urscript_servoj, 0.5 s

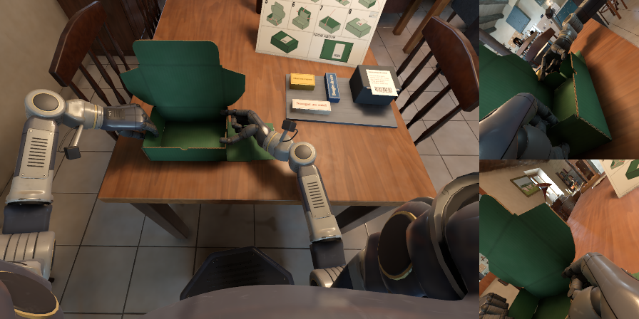R joints 30 -2 -28 93 80 -45 5, 499 -29 838, 17 98 -10, 99 -17 -1, 58, tips 9 -3 121, 11 97 126, 6 44 74, -10 40 66, -21 39 60. L joints 50 45 -54 74 87 -86 -83, 515 186 808, 17 -26 -95, -4 96 -27, 4, tips 13 -34 123, 16 -61 125, 7 -46 61, -10 -43 56, -22 -42 51. Torso joints 493. Base. Head -9 60. Camera 95 -10 1338, 49 -8 -87, -16 -99 0
servoj([0.5237, -0.0276, -0.4964, 1.6318, 1.3976, -0.7882, 0.0847]) # right
rq_move(100) # right
set_thumb([0.009, -0.003, 0.121]) # right
set_index([0.011, 0.097, 0.126]) # right
set_middle([0.006, 0.044, 0.074]) # right
set_ring([-0.010, 0.040, 0.066]) # right
set_little([-0.021, 0.039, 0.060]) # right
servoj([0.8645, 0.7936, -0.9340, 1.2937, 1.5232, -1.5044, -1.4415]) # left
rq_move(244) # left
set_thumb([0.013, -0.034, 0.123]) # left
set_index([0.016, -0.061, 0.125]) # left
set_middle([0.007, -0.046, 0.061]) # left
set_ring([-0.010, -0.043, 0.056]) # left
set_little([-0.022, -0.042, 0.051]) # left
set_torso([0.493])
set_base([0.000, 0.000, 0.0000])
set_head([-0.1601, 1.0519])

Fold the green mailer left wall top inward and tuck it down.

servoj([0.5200, -0.0274, -0.4958, 1.6581, 1.3813, -0.7916, 0.1084]) # right
rq_move(102) # right
set_thumb([0.014, -0.002, 0.124]) # right
set_index([0.014, 0.095, 0.125]) # right
servoj([0.8535, 0.7809, -0.9373, 1.2520, 1.5156, -1.4898, -1.4736]) # left
rq_move(255) # left
set_thumb([0.015, -0.040, 0.122]) # left
set_index([0.016, -0.056, 0.123]) # left
set_middle([0.007, -0.045, 0.063]) # left
set_ring([-0.010, -0.044, 0.055]) # left
set_little([-0.021, -0.042, 0.051]) # left
set_base([0.000, 0.000, -0.0003])
